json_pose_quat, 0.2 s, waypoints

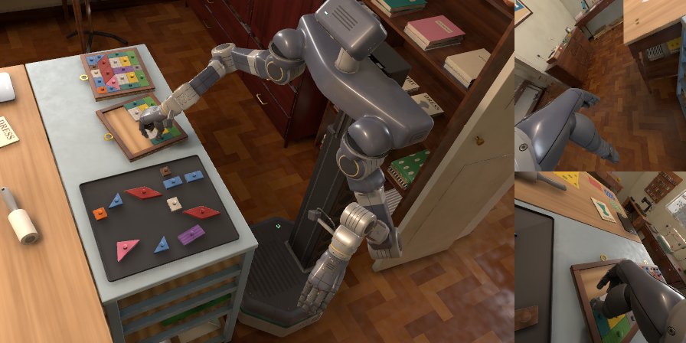R 489 -338 77, 0 -1 -100, 79 -61 1, 10, tips 15 29 124, 15 65 126, 6 43 73, -10 41 66, -21 39 59. L 310 420 170, 0 0 -100, -87 -50 0, 96, tips 15 12 123, 21 -106 124, 4 -106 125, -13 -107 122, -28 -104 102. Base. Camera 848 786 1296, -39 -52 -75, -88 46 14
{"right": {"position": [0.489, -0.338, 0.077], "rotation": [0.003, 0.899, 0.439, -0.001], "gripper": 0.010, "thumb": [0.015, 0.029, 0.124], "index": [0.015, 0.065, 0.126], "middle": [0.006, 0.043, 0.073], "ring": [-0.010, 0.041, 0.066], "little": [-0.021, 0.039, 0.059]}, "left": {"position": [0.310, 0.420, 0.170], "rotation": [0.000, -0.866, 0.499, 0.002], "gripper": 0.096, "thumb": [0.015, 0.012, 0.123], "index": [0.021, -0.106, 0.124], "middle": [0.004, -0.106, 0.125], "ring": [-0.013, -0.107, 0.122], "little": [-0.028, -0.104, 0.102]}, "base": [0.000, 0.000, 0.000]}

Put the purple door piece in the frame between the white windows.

{"right": {"position": [0.490, -0.284, 0.078], "rotation": [-0.001, 0.876, 0.481, 0.000], "index": [0.015, 0.064, 0.126], "middle": [0.006, 0.043, 0.074], "ring": [-0.010, 0.041, 0.067]}}
